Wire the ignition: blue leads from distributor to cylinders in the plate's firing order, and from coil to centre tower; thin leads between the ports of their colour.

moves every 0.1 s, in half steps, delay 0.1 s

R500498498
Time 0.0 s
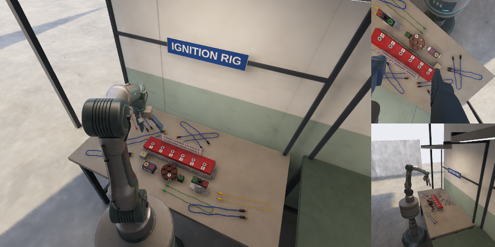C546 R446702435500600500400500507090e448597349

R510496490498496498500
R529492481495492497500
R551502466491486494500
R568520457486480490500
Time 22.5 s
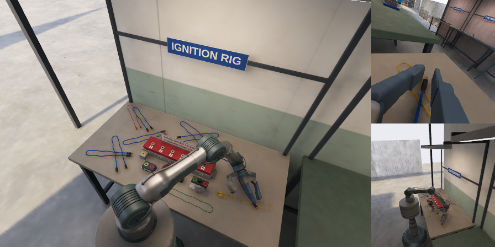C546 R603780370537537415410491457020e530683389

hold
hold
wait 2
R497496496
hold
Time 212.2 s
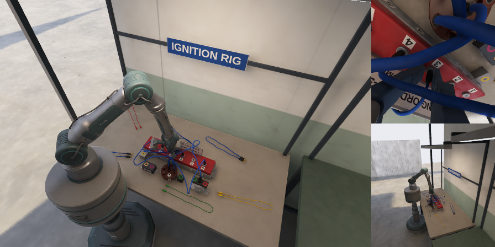C546 R481770450498593536400498501020e453620417

R495480497
R495468493
R496456491
R499438494
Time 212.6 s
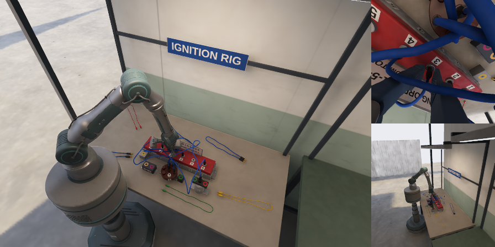C546 R481765450498593536400498501020e451617416

R497422496500502502500
R496406499499508506500
R496394499496514513500
R498386498495518517500
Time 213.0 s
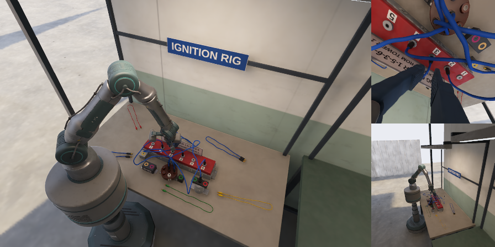C546 R480749449497593535400495505020e442606412

R498390498494520521500
R495408507494524523500
R495432519492526526500
R494466534493526528500
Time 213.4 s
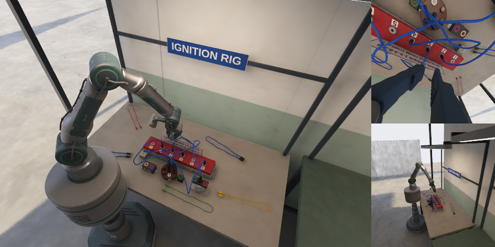C546 R480728450488594532404481521020e430596408

R494496544493526528500
R493514550493528528500
R493518550493528528500
R490516548495528527500
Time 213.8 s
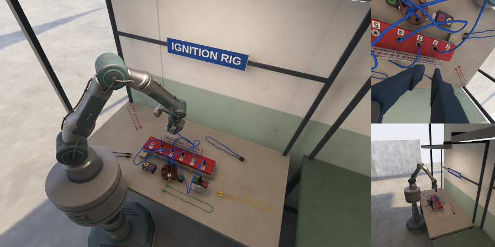C546 R479728459476592530415465540020e432599413

R492516548494528525500
R493514550492528526500
R493514550492528526500
R492516548494528525500
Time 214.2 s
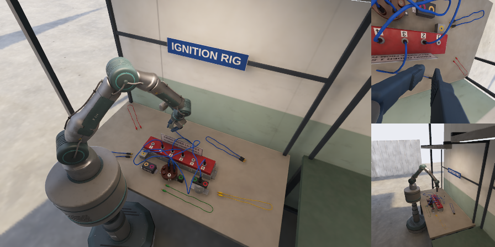C546 R478731470464588531433453558020e439607420

R490516548494526525500
R491514550495526527500
R493514550494528525500
R492514548492528526500
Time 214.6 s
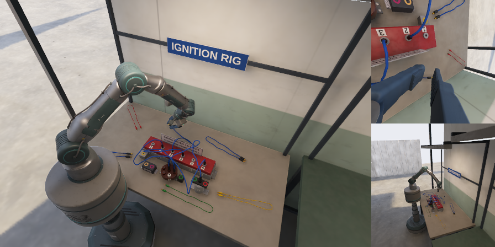C546 R477735481454582534456446571020e445615426

R492514548492528526500
R493514550494528525500
R493514550494528525500
R493514550494528525500
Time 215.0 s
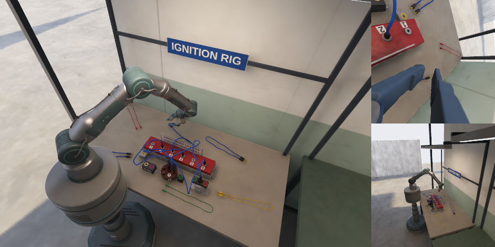C546 R476739491447575540482444581020e449624431

R493514550492528526500
R493514550493528528500
R495514550495528527500
R495514550494528525500
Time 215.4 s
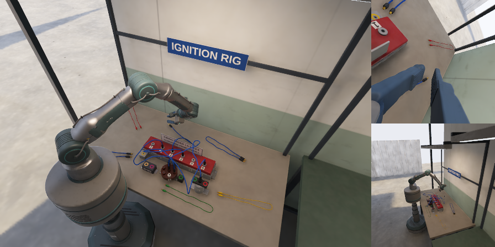C546 R475742502441566546509448585020e453633436

R495514550494528525500
R493514550492528526500
R493514550492528526500
R495512552494528525500
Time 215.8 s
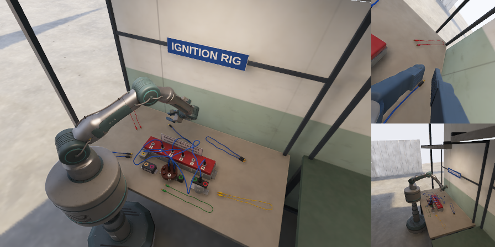C546 R474746513440558555535457584020e455642440

R495514550494528525500
R495514550492528526500
R495514550492528526500
R495518550492530526500
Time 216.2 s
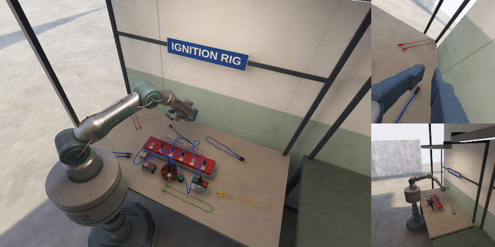C546 R473749524441550564558471576020e456649444

R494528546494528525500
R496554533494526523500
R497584519495522519500
R499598506498514513500
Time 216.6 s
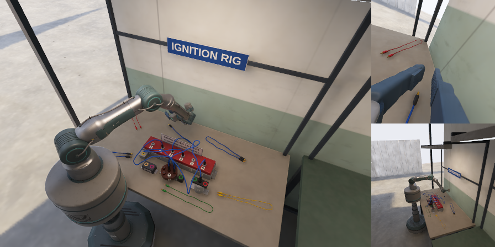C546 R473758533446543572575487565020e456658448

R498594500499508506500
R497580496
R497562496
R497536496
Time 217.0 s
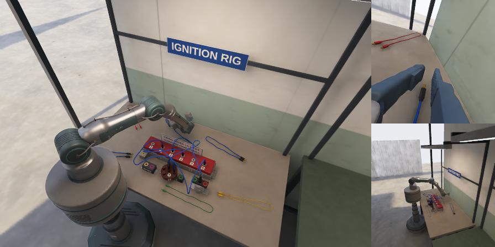C546 R473777534447541574578491561020e458676449

hold
hold
hold
hold
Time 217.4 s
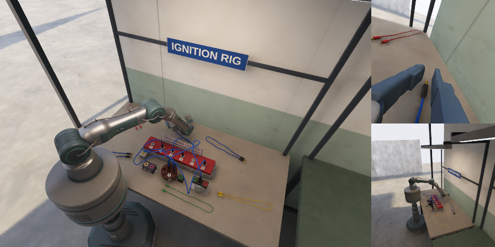C546 R473780533447541574579490561020e458680449

R511520494500500498500
R521542490500498498500
R516546489
R503530495
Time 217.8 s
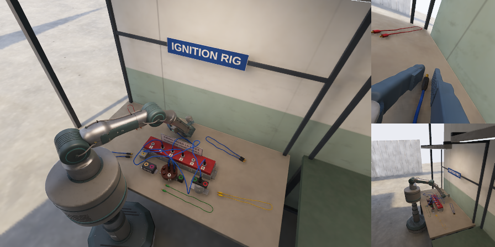C546 R476786532447542574578490562020e458686448

R496520499
R496514499
R498508498
hold
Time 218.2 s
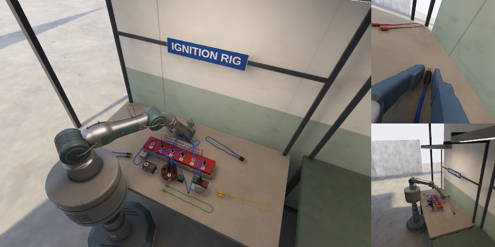C546 R476790532447542574578490562020e458693448

hold
R498500498500500498480
hold
hold
hold
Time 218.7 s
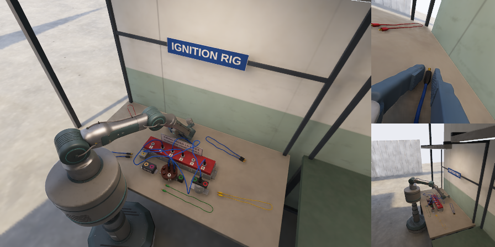C546 R476791532447542573578490562013e458693448

hold
hold
hold
R498476498
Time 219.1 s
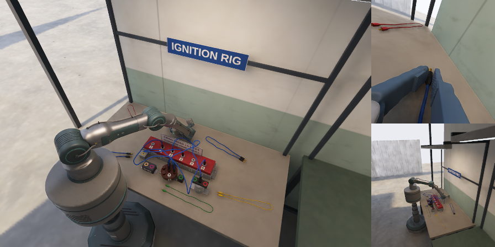C546 R476790532447542574578490562012e458693448

R498450500
R500420500499498496500
R497406496497496494500
R497396496496496491500
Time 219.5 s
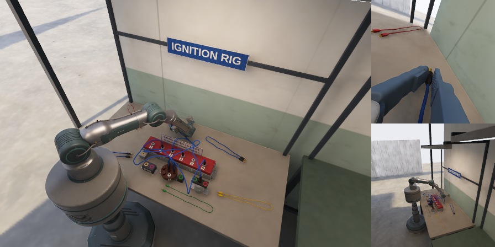C546 R476782533448543574578489562012e458683448

R497394496494494489500
R498398498494494489500
R500410498494494489500
R498444498
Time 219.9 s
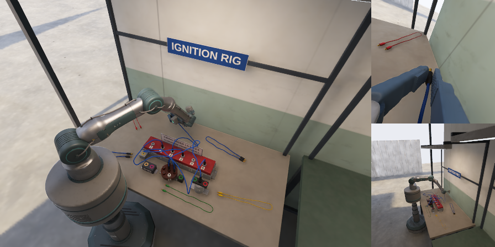C546 R476762532449549570575486564012e456660448

R498476498
hold
hold
hold
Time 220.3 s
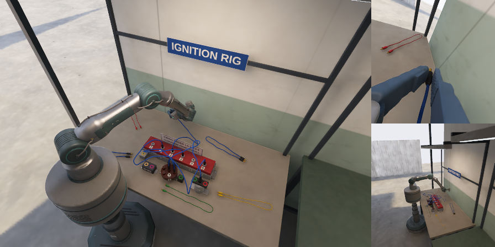C546 R476755532449552569574485566012e455654448

hold
B495502500
B483507500
B469512500
